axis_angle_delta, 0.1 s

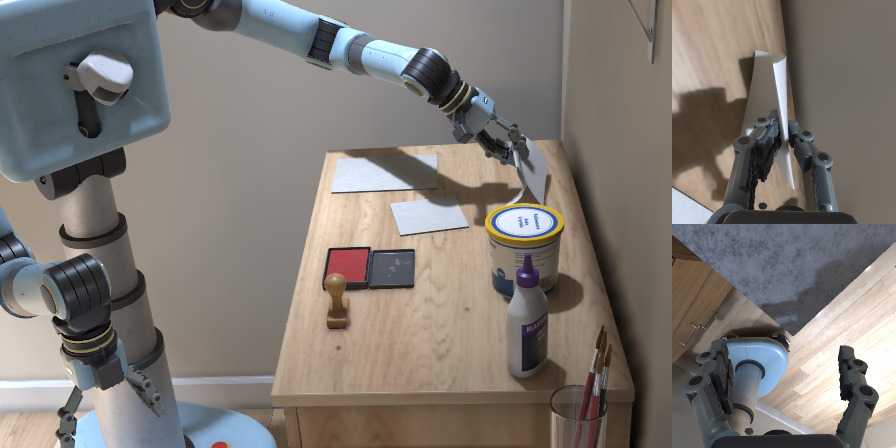R 513 -241 -14, -2 0 -100, 0 -100 0, 104. L 493 610 77, 51 48 -71, 63 36 69, 2. Camera 1514 -591 807, -70 53 -47, 64 76 -9

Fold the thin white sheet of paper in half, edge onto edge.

right position: 0.0 0.0 0.0
left position: -0.4 -0.1 -0.3; rotation: 0.05 -0.54 0.84 9.5; gripper: 0.0
